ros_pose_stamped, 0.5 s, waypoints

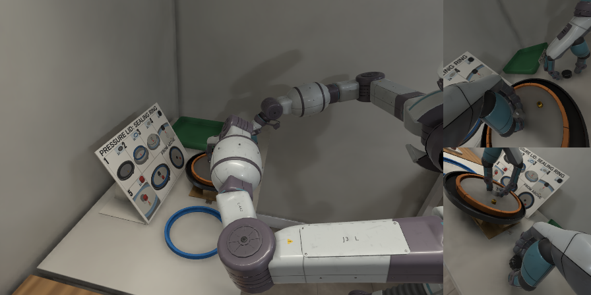R 698 -432 22, 0 0 -100, 90 43 0, 46, tips 21 25 153, 33 91 155, 9 91 155. L 753 -212 92, 3 -2 -100, -81 58 -4, 18, tips 22 -38 153, 34 -78 154, 9 -75 154. Camera 485 671 730, 24 -82 -52, -95 -30 5
right_pose: {position: {x: 0.6982, y: -0.4321, z: 0.0218}, orientation: {x: 0.532, y: 0.847, z: 0.002, w: 0.001}}
right_gripper: {position: 0.0462}
right_thumb: {thumb_x: 0.0211, thumb_y: 0.0248, thumb_z: 0.1528}
right_index: {index_x: 0.0333, index_y: 0.0913, index_z: 0.1546}
right_middle: {middle_x: 0.0092, middle_y: 0.0914, middle_z: 0.1546}
left_pose: {position: {x: 0.7527, y: -0.2115, z: 0.0918}, orientation: {x: -0.459, y: 0.888, z: -0.017, w: 0.007}}
left_gripper: {position: 0.0178}
left_thumb: {thumb_x: 0.0215, thumb_y: -0.0380, thumb_z: 0.1533}
left_index: {index_x: 0.0336, index_y: -0.0778, index_z: 0.1543}
left_middle: {middle_x: 0.0089, middle_y: -0.0747, middle_z: 0.1536}

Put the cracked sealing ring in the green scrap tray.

right_pose: {position: {x: 0.6979, y: -0.4309, z: 0.0862}, orientation: {x: 0.532, y: 0.847, z: 0.004, w: 0.007}}
right_gripper: {position: 0.0259}
right_thumb: {thumb_x: 0.0212, thumb_y: 0.0329, thumb_z: 0.1539}
right_index: {index_x: 0.0333, index_y: 0.0800, index_z: 0.1547}
right_middle: {middle_x: 0.0092, middle_y: 0.0789, middle_z: 0.1547}
left_pose: {position: {x: 0.7527, y: -0.2116, z: 0.1250}, orientation: {x: -0.459, y: 0.888, z: -0.017, w: 0.007}}
left_gripper: {position: 0.0024}
left_thumb: {thumb_x: 0.0235, thumb_y: -0.0600, thumb_z: 0.1453}
left_index: {index_x: 0.0315, index_y: -0.0670, index_z: 0.1504}
left_middle: {middle_x: 0.0087, middle_y: -0.0659, middle_z: 0.1498}
